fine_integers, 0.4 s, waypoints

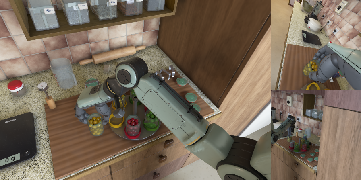R 556 260 119, 1 1 -100, 66 75 1, 47, tips 20 23 149, 31 88 150, 8 89 150, -13 51 68. Base. Camera 185 336 654, 58 -38 -73, -51 -86 4
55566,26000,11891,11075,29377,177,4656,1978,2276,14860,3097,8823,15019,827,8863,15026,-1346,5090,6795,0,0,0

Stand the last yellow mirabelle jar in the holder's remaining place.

56772,17937,12415,10942,29425,-6,3169,2152,4875,14329,2950,7533,14780,786,7536,14661,-1346,5224,6754,-11,0,-1
